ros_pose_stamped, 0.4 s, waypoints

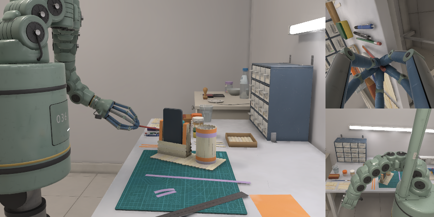R 275 481 36, 86 8 -50, -24 93 -27, 2, tips 0 -5 190, 6 -2 190, 5 7 190, -4 6 190, -5 -2 189. Camera 520 -883 356, -9 98 -17, 100 9 -1
pose: {position: {x: 0.2751, y: 0.4813, z: 0.0360}, orientation: {x: -0.175, y: 0.848, z: -0.055, w: 0.497}}
gripper: {position: 0.0017}
thumb: {thumb_x: 0.0000, thumb_y: -0.0048, thumb_z: 0.1899}
index: {index_x: 0.0061, index_y: -0.0020, index_z: 0.1904}
middle: {middle_x: 0.0053, middle_y: 0.0072, middle_z: 0.1899}
ring: {ring_x: -0.0044, ring_y: 0.0060, ring_z: 0.1901}
little: {little_x: -0.0055, little_y: -0.0018, little_z: 0.1895}

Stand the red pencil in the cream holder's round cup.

pose: {position: {x: 0.2982, y: 0.4677, z: 0.1201}, orientation: {x: -0.178, y: 0.871, z: -0.054, w: 0.454}}
gripper: {position: 0.0666}
thumb: {thumb_x: 0.0000, thumb_y: 0.0331, thumb_z: 0.1664}
index: {index_x: -0.0449, index_y: 0.0147, index_z: 0.1528}
middle: {middle_x: -0.0245, middle_y: -0.0344, middle_z: 0.1552}
ring: {ring_x: 0.0268, ring_y: -0.0353, ring_z: 0.1541}
little: {little_x: 0.0415, little_y: 0.0139, little_z: 0.1556}
